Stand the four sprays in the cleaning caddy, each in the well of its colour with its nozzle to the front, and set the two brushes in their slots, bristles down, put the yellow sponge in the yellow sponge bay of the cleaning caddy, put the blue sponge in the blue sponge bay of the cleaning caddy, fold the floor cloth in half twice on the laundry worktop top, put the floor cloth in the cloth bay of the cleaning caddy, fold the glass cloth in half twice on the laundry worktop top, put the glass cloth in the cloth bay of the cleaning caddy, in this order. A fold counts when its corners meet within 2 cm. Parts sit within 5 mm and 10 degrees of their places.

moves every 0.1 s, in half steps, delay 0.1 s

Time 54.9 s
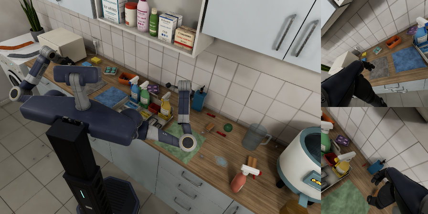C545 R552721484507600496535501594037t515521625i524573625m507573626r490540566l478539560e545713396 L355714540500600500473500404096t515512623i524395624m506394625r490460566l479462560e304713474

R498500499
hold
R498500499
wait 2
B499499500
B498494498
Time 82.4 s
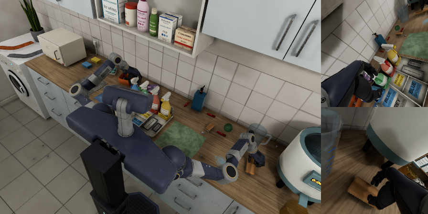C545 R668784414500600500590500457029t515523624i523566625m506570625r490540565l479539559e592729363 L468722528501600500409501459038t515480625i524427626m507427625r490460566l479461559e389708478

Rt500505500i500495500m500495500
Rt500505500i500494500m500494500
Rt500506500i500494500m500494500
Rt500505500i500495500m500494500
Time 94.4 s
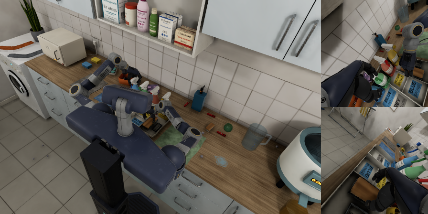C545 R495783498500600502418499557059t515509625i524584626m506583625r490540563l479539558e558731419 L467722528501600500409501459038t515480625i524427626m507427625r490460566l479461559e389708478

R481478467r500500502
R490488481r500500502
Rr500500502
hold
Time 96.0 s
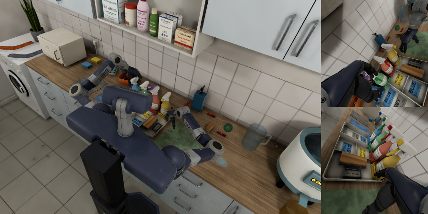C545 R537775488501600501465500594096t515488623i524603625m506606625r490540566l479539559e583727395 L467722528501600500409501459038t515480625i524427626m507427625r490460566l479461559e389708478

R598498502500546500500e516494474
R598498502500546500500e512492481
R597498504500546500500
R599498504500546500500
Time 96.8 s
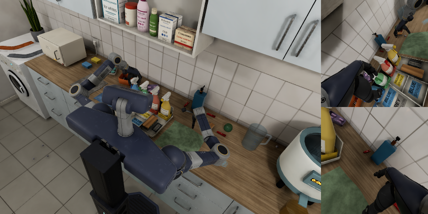C545 R579775490500600500531500595096t515488623i524603625m506606625r490540566l479539559e588725388 L467722528501600500409501459038t515480625i524427626m507427625r490460566l479461559e389708478

R615498513500544500500e490486528
R606502513500538500500e485490533
R591508511501530498500
R563514508501520498500
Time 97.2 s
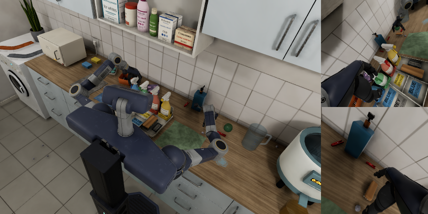C545 R606775494500600499563501578096t515488623i524603625m506606625r490540566l479539559e586721393 L467722528501600500409501459038t515480625i524427626m507427625r490460566l479461559e389708478

R535518502501512498500
R513512500501506498500
hold
hold
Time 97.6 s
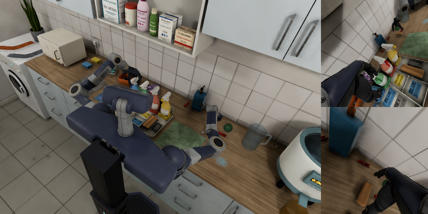C545 R613778495500600499569501572096t515488623i524603625m506606625r490540566l479539559e583722397 L467722528501600500409501459038t515480625i524427626m507427625r490460566l479461559e388708478

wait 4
R497500496
hold
hold
R499498497
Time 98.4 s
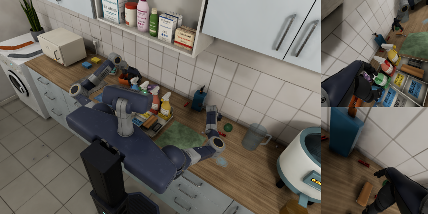C545 R613779495500600499569500573096t515488623i524604625m506606625r490540566l479539559e583722397 L467722528501600500409501459038t515480625i524427626m507427625r490460566l479461559e388708478

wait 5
R499500497t500504501i500499500
R500514496502500501500t500506502
R500528496t500510503i500498501m500497501r500500499l500501499
R502538496502502501500t500502501i500503499m500500499r500500501l500501500
R501540498t500505501i500502499m500498500r500500499
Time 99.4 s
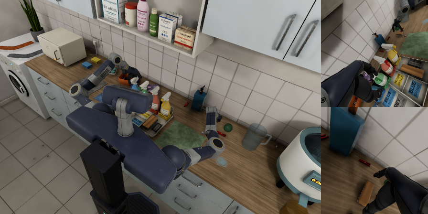C545 R613782495500600500569500573094t515493625i524599626m506605626r490540566l479539559e583724397 L467722528501600500409501459038t515480625i524427626m507427625r490460566l479461559e388708478

R499538497t500509502i500497501m500496501r500500497l500500498
R500530496t500515502i500493502m500492501r500500497l501500497
R500518496t500494499i500501500m500498500r500500501l500500501
Rm500501499r500500502l500500502
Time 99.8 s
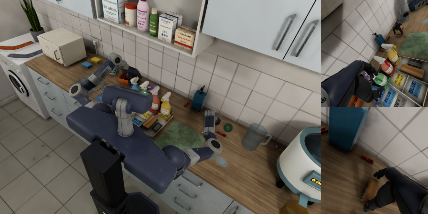C545 R613790495500600500569500572082t515503627i524599627m506601626r490540564l479539557e581728398 L467722528501600500409501459038t515480625i524427626m507427625r490460566l479461559e388708478

Rt500492498m500502499
Rt500495499m500501500r500500501
hold
Rm500501500
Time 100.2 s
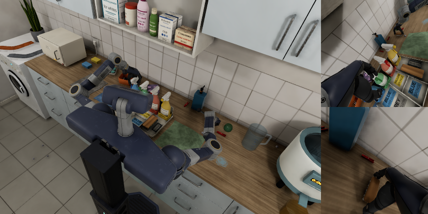C545 R613791495500600500569500572093t515493625i524602626m506601626r490540566l478539559e581728398 L467722528501600500409501459038t515480625i524427626m507427625r490460566l479461559e388708478

hold
R500496496
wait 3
Rt500505500i500498500m500495500
hold
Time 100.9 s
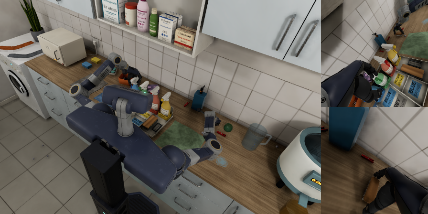C545 R613791495500600500569500572095t515492624i524602626m506602625r490540566l478539559e581728398 L467722528501600500409501459038t515480625i524427626m507427625r490460566l479461559e388708478

Rt500505500i500497500
Rt500504500i500497500m500495500
Rt500505500i500496500m500495500
Rt500505500
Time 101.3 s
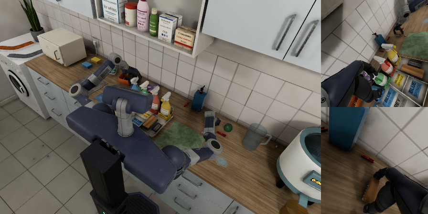C545 R613791495500600500569500572083t515498624i524597626m506595625r490540566l478539559e581728398 L467722528501600500409501459038t515480625i524427626m507427625r490460566l479461559e388708478

Rt500505500i500497500m500495500
Rt500499500i500497500m500500499
Rt500499500
Ri500497499
Rt500506501i500501500m500498501
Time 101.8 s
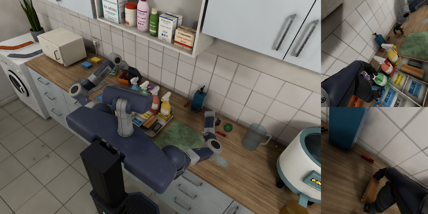C545 R613791495500600500569500572079t515499624i523593626m506594625r490540566l478539559e581728398 L467722528501600500409501459038t515480625i524427626m507427625r490460566l479461559e388708478

Rt500513501i500498501m500494501r500501498l501500498
Rt501520500i500494501m500491500r500500497
R501498498i499491501m500490499l501500497
Rr500500497
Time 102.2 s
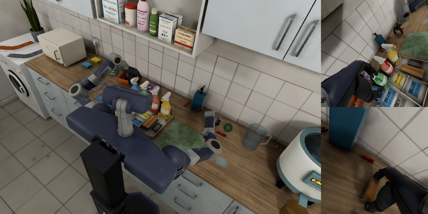C545 R613791495500600500569500572075t515503625i524594626m506593625r490540564l479539558e581728398 L467722528501600500409501459038t515480625i524427626m507427625r490460566l479461559e388708478

R499498497r500500497l501500498
R499492497t500517500r500500497l500500498
R500480496r500500497l500500498e504486502
R500470496
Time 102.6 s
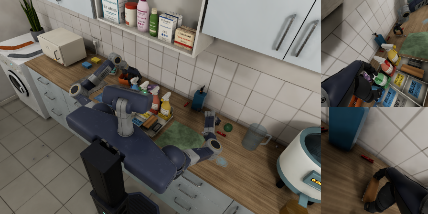C545 R613790495500600500569500572075t515503625i523593626m506593625r490540561l479540555e581728398 L467722528501600500409501459038t515480625i524427626m507427625r490460566l479461559e388708478

R499468497r500501497l500501498
R499476497
R499488497
Rr500501498l500501498
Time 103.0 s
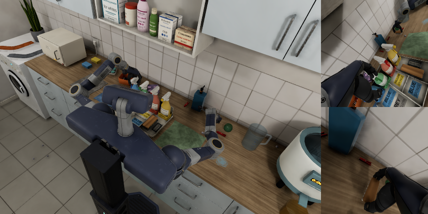C545 R613784495500600500569500572075t515503625i523593626m506593625r490541558l479540553e582725397 L467722528501600500409501459038t515480625i524427626m507427625r490460566l479461559e388708478

R499498497
hold
Ri500492501r499502499
hold
hold
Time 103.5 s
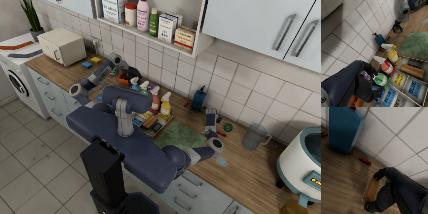C545 R613784495500600500569500572075t515503625i523593626m506593625r490542556l478541551e583725397 L467722528501600500409501459038t515480625i524427626m507427625r490460566l479461559e388708478

R487488495
R471478494500498500500
R447476490
R422480486500498500500
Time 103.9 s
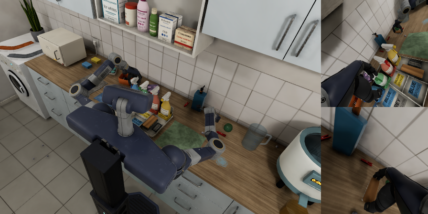C545 R609781494500600500569500573075t515503625i524593626m506593625r490543556l478541551e583724396 L467722528501600500409501459038t515480625i524427626m507427625r490460566l479461559e388708478

R397486485500496500500e506496492
R384490484500496500500e502494501
R380492484498494499500
R378494483498494499500
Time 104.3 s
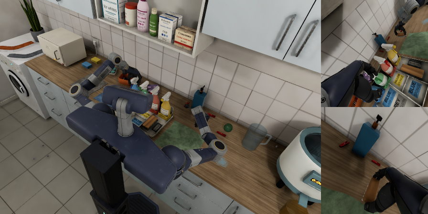C545 R586778492501600501567499574075t515503625i524593626m506593625r490543556l478541551e585724393 L467722528501600500409501459038t515480625i524427626m507427625r490460566l479461559e388708478

R378498483499494502500
R380500484499494502500e480504530
R380498484500494500500e476498537
R380498484500494500500e468502544
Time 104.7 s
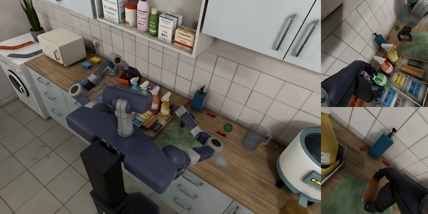C545 R559778489501600501563499577075t515503625i524593626m506593625r490543556l478541551e582725398 L467722528501600500409501459038t515480625i524427626m507427625r490460566l479461559e389708478

R379500486498494499500e459508548
R379502486498494499500e453508550
R379504489500494500500e444506554
R384506493500494500500e437506555
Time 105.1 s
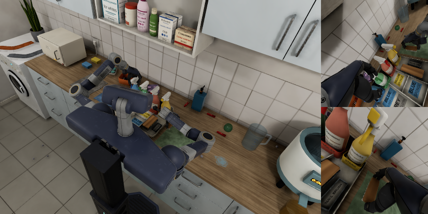C545 R532779486501600500560499580075t515503625i524593626m506593625r490543556l478541551e574726408 L467722528501600500409501459038t515480625i524427626m507427625r490460566l479461559e389708478

R394510503e433508551
R415516512499498502500e434506544
R451518520500498500500
R486516522
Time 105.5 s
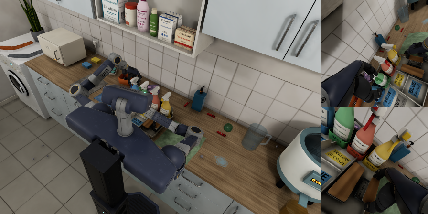C545 R511782488501600500558499582075t515503625i524593626m506593625r490543556l478541551e560727419 L467722528501600500409501459038t515480625i524427626m507427625r490460566l479461559e389708478

R502508514502498501500
hold
hold
R502498496
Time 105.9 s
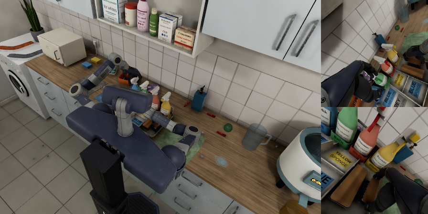C545 R510783491501600500557499582075t515503625i524593626m506593625r490543556l478541551e557728421 L467722528501600500409501459038t515480625i524427626m507427625r490460566l479461559e389708478

hold
hold
hold
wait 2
R499506497
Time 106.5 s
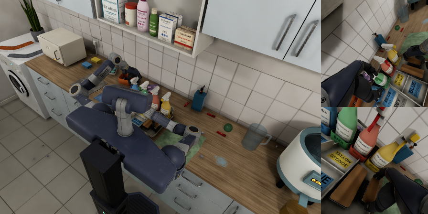C545 R511784492501600500557499582075t515503625i524593626m506593625r490543556l478541551e557728420 L467722528501600500409501459038t515480625i524427626m507427625r490460566l479461559e389708478

R501514498
R502518496
R502518496
R501516498
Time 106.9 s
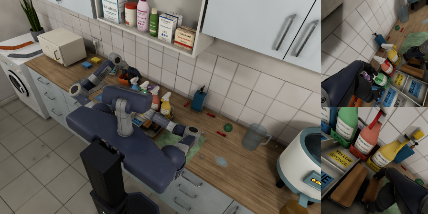C545 R511786491501600500557499582075t515503625i524593626m506593625r490543556l478541551e557730420 L467722528501600500409501459038t515480625i524427626m507427625r490460566l479461559e389708478

R499514497
hold
hold
hold
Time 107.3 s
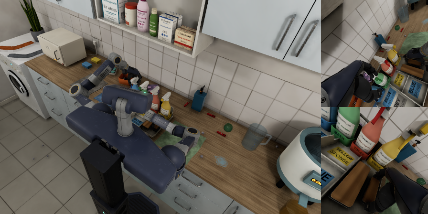C545 R511789492501600500557499582075t515503625i524593626m506593625r490543556l478541551e556731420 L467722528501600500409501459038t515480625i524427626m507427625r490460566l479461559e389708478

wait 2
Rt500509500i500496500m500495500
Rt501500500i500499500m500499500
Rt500498500i500502500m500502500
Rt500498500i500503500m500503500
hold
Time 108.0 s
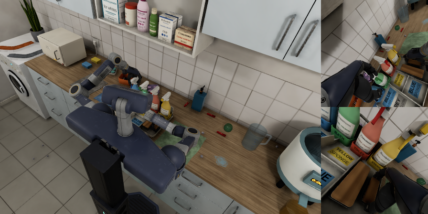C545 R511789492501600500557499582078t516501624i524594626m506593625r490543556l478541551e556731420 L467722528501600500409501459038t515480625i524427626m507427625r490460566l479461559e389708478

Ri500500501m500501500
R502492496t500498500i500499500m500501500r500498502l500499501
R502478496r500499504l500499503
R496464487i500500499r500498507l501497504e504482505
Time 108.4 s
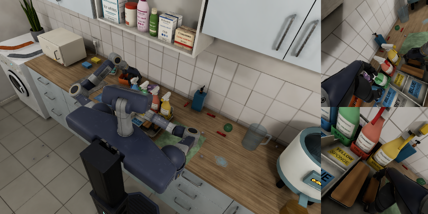C545 R511789491501600500557499582081t515500624i524596627m506596625r490543556l478541551e556731420 L467722528501600500409501459038t515480625i524427626m507427625r490460566l479461559e389708478

R487456464500502500500l501499505e507480504
R497452442r500500504e525486491
R524450424r500500502l500500503e549490471
R549456424499500502500r500500502e562490458
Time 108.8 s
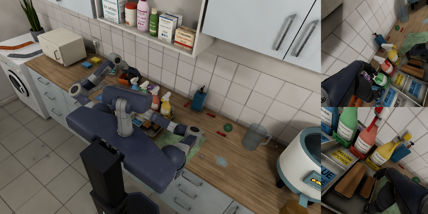C545 R509780485501600501558499582083t515498624i524595626m506596625r490541563l479539556e560728419 L467722528501600500409501459038t515480625i524427626m507427625r490460566l479461559e389708478

R558466436r500500502l500500502e561492453
R553478451r500500502e549494458
R537484468
R521492482r500499501l501500501
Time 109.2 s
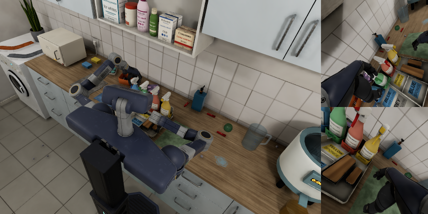C545 R520772471500600501558499582083t515498624i524596626m506596625r490541565l478539559e573726409 L468721528501600500409501459038t515480625i524427626m507427625r490460566l479461559e389708478

R509496491
hold
R502498496500502500500
hold
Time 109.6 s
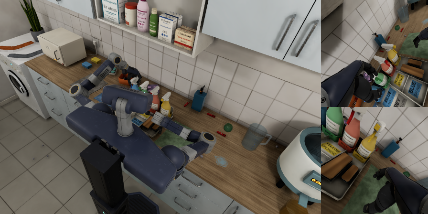C545 R523771469501600500558499582083t515498624i524596626m506596625r490540566l479539560e575726407 L467722528501600500409501459038t515480625i524427626m507427625r490460566l479461559e389708478

hold
hold
hold
B500502500
B500505500
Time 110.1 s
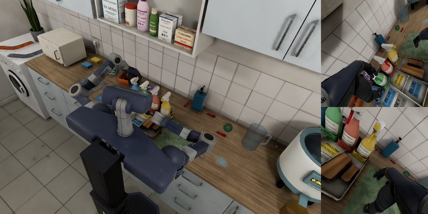C545 R523771469501600500558500581083t515498624i524596626m506596625r490540566l479539560e575726407 L467722528501600500409501459038t515480625i524427626m507427625r490460566l479461559e389708478

B500509500
B500513500
B500516500
B500520500
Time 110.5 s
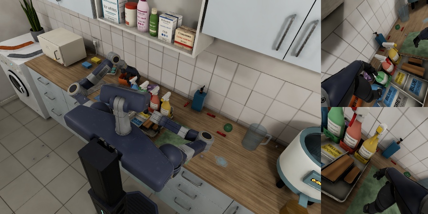C545 R520771471500600500558500581083t515498624i524596626m506596625r490540566l479539560e572726409 L464721530500600501409501459038t515480625i524427626m507427625r490460566l479461559e386708480

B500523500
B500526500
B500530500
B500534500
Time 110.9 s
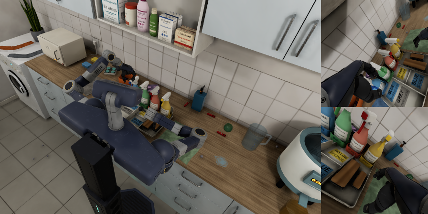C545 R511771478500600500558500581083t515498624i524596626m506596625r490540566l479539560e564726415 L455722537501600500409501459038t515480625i524427626m507427625r490460566l479461559e378708486

B500536500
B500539500
B500542499
B500545499
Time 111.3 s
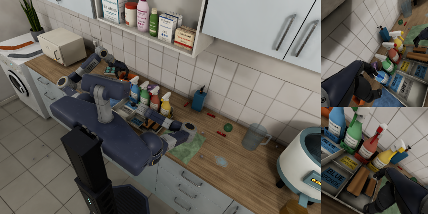C545 R499771486501600500558500581083t515498624i524596626m506596625r490540566l479539560e551726424 L443722545501600500409501459038t515480625i524427626m507427625r490460566l479461559e365708495

B500548500
B500550500
B500552500
B500554500
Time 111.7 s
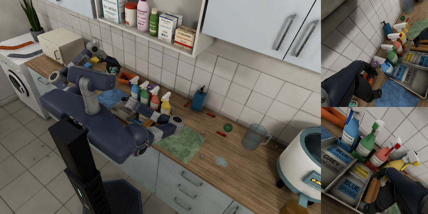C545 R480771500501600500559500581083t515498624i524596626m506596625r490540566l479539560e534726436 L424722559501600500409501460038t515480625i524427626m507427625r490460566l479461559e348708508

B500557500
B500559499
B500560499
B499561500
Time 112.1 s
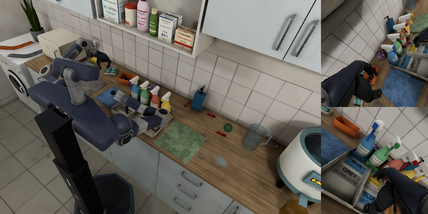C545 R460771515501600500559500581083t515498624i524596626m506596625r490540566l479539560e514726451 L404722574501600500408501460038t515480625i524427626m507427625r490460566l479461559e328708523

B499563500
B500564500
B500564500
B500565500
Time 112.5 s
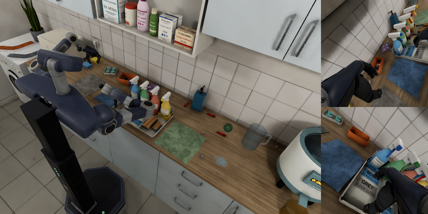C545 R437771531501600500559499581083t515498624i524596626m506596625r490540566l479539560e491726467 L381722590501600500408501460038t515480625i524427626m507427625r490460566l479461559e305708539

B500566499
B500566499
B500566500
B500566500
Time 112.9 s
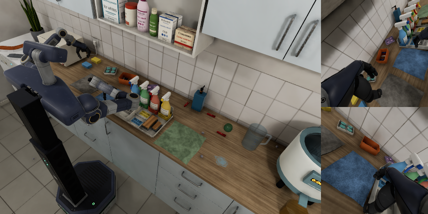C545 R413771548501600500559500581083t515498624i524596626m506596625r490540566l479539560e468726484 L358722608501600500408501460038t515480625i524427626m507427625r490460566l479461559e282708556

B500566500
B500565499
B500564499
B500563500
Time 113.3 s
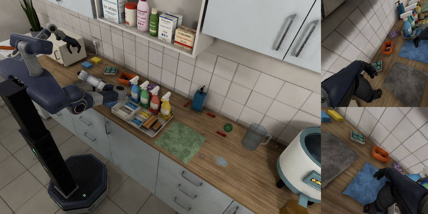C545 R390771565501600500559500581083t515498624i524596626m506596625r490540566l479539560e444726501 L334722625501600500408501460038t515480625i524427626m507427625r490460566l479461559e258708573

B500562500
B500561500
B500559500
B500557500
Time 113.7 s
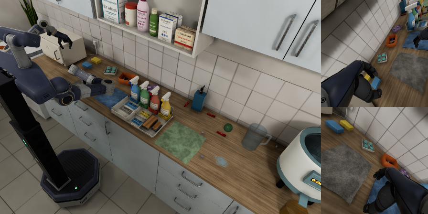C545 R368771581501600500559500581083t515498624i524596626m506596625r490540566l479539560e422726517 L312722641501600500408501460038t515480625i524427626m507427625r490460566l479461559e236708590

B500556499
B500554499
B500551500
B500549500
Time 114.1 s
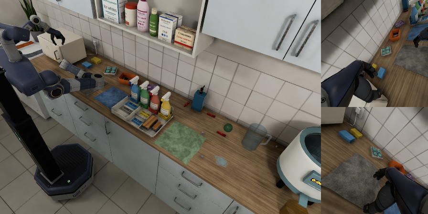C545 R348771596501600500559500581083t515498624i524596626m506596625r490540566l479539560e402726532 L293722655501600500408501460038t515480625i524427626m507427625r490460566l479461559e216708605

B500547500
B500544500
B500541500
B500538499
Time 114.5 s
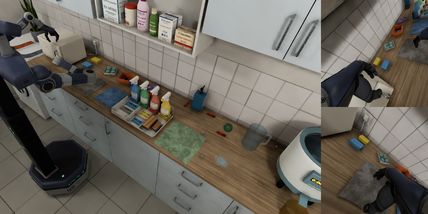C545 R332771608501600500559500581083t515498624i524596626m506596625r490540566l479539560e385726544 L276722667501600500408501460038t515480625i524427626m507427625r490460566l479461559e199708617

B500534499
B500531500
B500529500
B500525500
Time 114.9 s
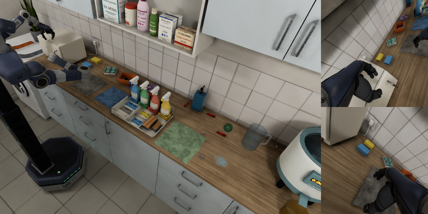C545 R320771617501600500559500581083t515498624i524596626m506596625r490540566l479539560e373726553 L265722676501600500408501460038t515480625i524427626m507427625r490460566l479461559e187708626

B500521500
B500518500
B499515500
B499511500
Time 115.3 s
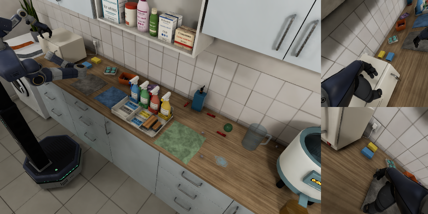C545 R313771622501600500559500581083t515498624i524596626m506596625r490540566l479539560e365726559 L257722682501600500408501460038t515480625i524427626m507427625r490460566l479461559e179708632

B500507500
B501504500
hold
R501500498
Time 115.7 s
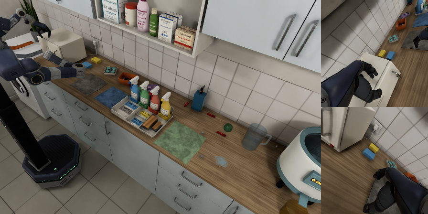C545 R310771624501600500559499581083t515498624i524596626m506596625r490540566l479539560e362726561 L255722683501600500408501460038t515480625i524427626m507427625r490460566l479461559e176708634

B500501500
B500503500
B500504500
B500505500
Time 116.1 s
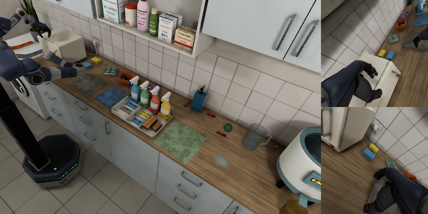C545 R310771624500600500559500581083t515498624i524596626m506596625r490540566l479539560e361726562 L255721683500600501408501460038t515480625i524427626m507427625r490460566l479461559e176708635

B499506500
B500506500
B500507500
B500508500
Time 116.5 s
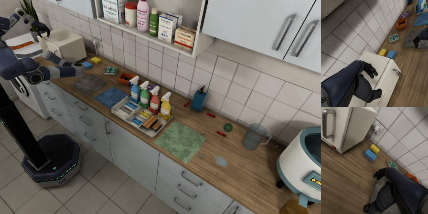C545 R307771626501600500559499581083t515498624i524596626m506596625r490540566l479539560e359726563 L252722685501600500408501460038t515480625i524427626m507427625r490460566l479461559e174708636

B500508500
B500508500
B500509500
B500510500
